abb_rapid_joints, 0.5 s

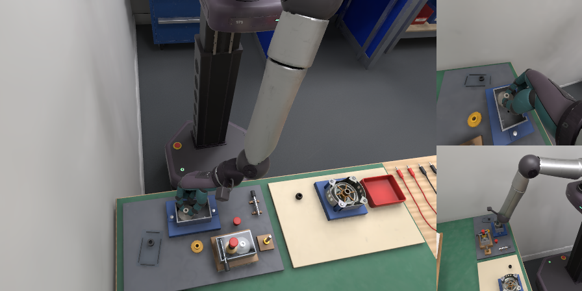R joints 3 78 -12 81 122 -40 5, 534 -248 69, 35 -29 -89, -64 -77 0, 2, tips 16 34 124, 16 58 125, 7 44 68, -10 41 60, -21 40 54. Torso joints 902. Camera 806 -297 803, -51 21 -83, 25 97 9
MoveAbsJ [2.9,78.1,-11.6,80.8,122.4,-40.2,4.8], vmax, fine, tool0;
g_MoveTo 2.4;
Set_thumb [16.1,33.7,123.7];
Set_index [15.7,58.3,125.4];
Set_middle [6.7,43.9,68.3];
Set_ring [-9.6,41.2,60.4];
Set_little [-21.0,40.4,54.4];
Set_torso [902.4];

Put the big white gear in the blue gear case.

MoveAbsJ [2.8,78.6,-11.6,80.4,122.4,-40.1,5.1], vmax, fine, tool0;
g_MoveTo 0.1;
Set_thumb [17.1,38.2,122.5];
Set_index [16.8,53.3,124.2];
Set_middle [6.7,43.9,68.4];
Set_ring [-9.6,41.2,60.6];
Set_little [-21.1,40.3,54.1];
